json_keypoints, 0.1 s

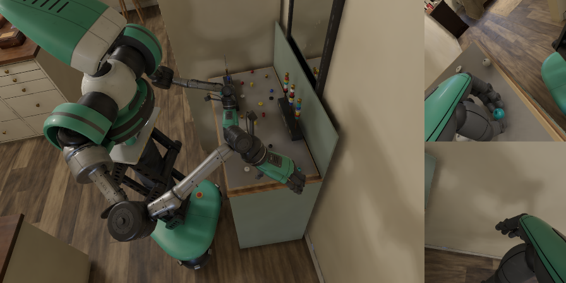R 578 -173 1158, 0 0 -100, 100 0 0, 96, tips 15 -12 123, 21 106 124, 4 106 125, -13 107 122, -28 104 102. L 315 233 827, -1 0 -100, -18 98 0, 15, tips 15 -30 124, 24 -59 126, 6 -60 126, -10 -40 66, -21 -39 60. Base. Camera 580 -575 1865, -25 57 -78, 96 23 -14
{"right": {"points": [578.5, -172.9, 1278.3, 520.4, -172.9, 1158.4, 636.4, -172.9, 1158.3], "thumb": [14.9, -12.0, 123.1], "index": [21.1, 105.6, 124.2], "middle": [3.9, 106.3, 125.3], "ring": [-12.5, 106.7, 121.6], "little": [-28.2, 104.4, 102.2]}, "left": {"points": [315.6, 233.7, 947.3, 311.7, 250.4, 827.3, 318.0, 216.0, 827.4], "thumb": [15.4, -29.6, 124.4], "index": [23.9, -59.1, 125.7], "middle": [5.8, -59.9, 125.7], "ring": [-10.1, -40.3, 65.9], "little": [-21.1, -39.3, 59.6]}, "base": [0.0, 0.0, 0.000]}

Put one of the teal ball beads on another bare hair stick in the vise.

{"right": {"points": [578.5, -172.7, 1278.4, 520.4, -172.7, 1158.5, 636.4, -172.7, 1158.4]}, "left": {"points": [315.7, 233.7, 949.0, 312.2, 248.2, 829.0, 317.7, 218.1, 829.1], "thumb": [15.4, -28.6, 124.4], "index": [23.9, -53.1, 125.7], "middle": [5.8, -58.9, 125.7], "ring": [-10.1, -40.2, 65.4], "little": [-20.8, -39.4, 59.7]}, "base": [0.1, 0.0, 0.000]}
